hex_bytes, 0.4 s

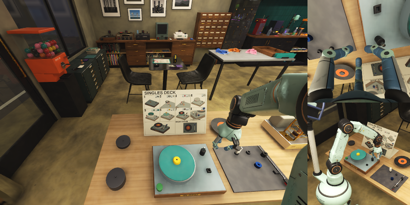R 337 543 355, -1 100 -1, -76 0 65, 33, tips 0 -24 147, 21 13 147, -21 12 146. Base. Camera 681, 0 61 79, 100 0 0

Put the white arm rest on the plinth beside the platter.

3C54F484B7F97FC5E1C50800800800800800800800800800800800800
